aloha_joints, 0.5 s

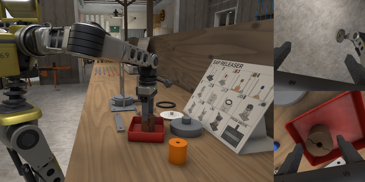R joints 94 97 -108 109 -95 76 -104, 313 -479 70, 0 0 -100, -90 -44 0, 69. L joints 63 132 -61 111 109 -92 -16, 160 553 252, 0 0 -100, 0 -100 0, 110. Torso joints 451. Base. Camera -244 -986 342, 68 70 -23, 71 -70 -1
[1.107, 2.300, -1.062, 1.938, 1.907, -1.598, -0.279, 1.00, 1.638, 1.688, -1.887, 1.896, -1.663, 1.334, -1.810, 0.63, 0.451, 0.000, 0.000, 0.000]

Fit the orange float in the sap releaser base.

[1.106, 2.299, -1.060, 1.936, 1.908, -1.600, -0.279, 1.00, 1.760, 1.825, -1.873, 1.783, -1.638, 1.468, -2.062, 0.75, 0.450, 0.000, 0.000, 0.000]
